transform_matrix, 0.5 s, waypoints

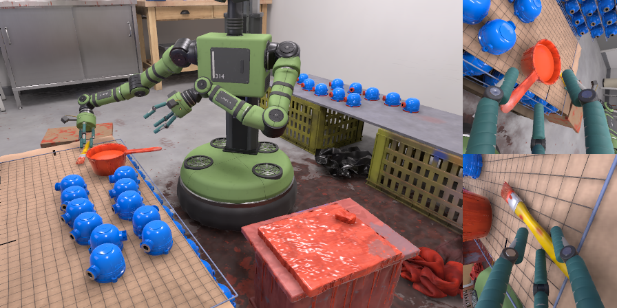R 232 -644 190, 71 35 -61, 11 -91 -40, 33. L 364 -226 373, 37 -75 -54, 24 -49 84, 61. Camera 1415 344 807, -87 -23 -43, -25 97 0
right matrix: 0.693 0.111 0.713 0.232 -0.215 -0.911 0.351 -0.644 0.688 -0.396 -0.607 0.190; gripper: 0.033
left matrix: 0.898 0.238 0.370 0.364 0.440 -0.487 -0.755 -0.226 0.001 0.841 -0.542 0.373; gripper: 0.061

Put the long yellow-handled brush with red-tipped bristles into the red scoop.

right matrix: 0.701 0.106 0.705 0.232 -0.215 -0.912 0.350 -0.644 0.680 -0.397 -0.617 0.185; gripper: 0.000
left matrix: 0.898 0.238 0.370 0.364 0.440 -0.488 -0.754 -0.226 0.001 0.839 -0.543 0.372
